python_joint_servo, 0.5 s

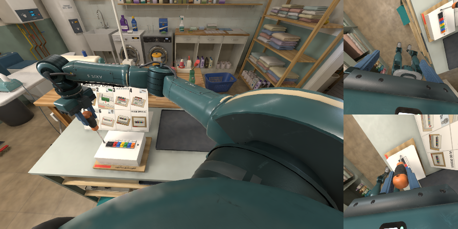R joints 83 13 -75 65 -102 98 23, 563 -63 269, 1 1 -100, 45 -89 -1, 32. L joints 121 45 -86 115 -58 104 -105, 341 161 462, 0 1 -100, 0 -100 -1, 109. Torso joints 494. Base. Head -45 44. Camera 87 -58 625, 51 -51 -70, -71 -71 0
right.servo_j([1.443, 0.226, -1.308, 1.128, -1.783, 1.713, 0.402])
right.gripper.move(0.032)
left.servo_j([2.113, 0.786, -1.497, 2.009, -1.017, 1.811, -1.836])
left.gripper.move(0.109)
torso.move(0.494)
base.move(0.000, 0.000, 0.000)
head.move(-0.787, 0.772)

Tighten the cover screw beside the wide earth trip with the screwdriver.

right.servo_j([1.480, 0.226, -1.369, 1.096, -1.728, 1.682, -0.761])
right.gripper.move(0.000)
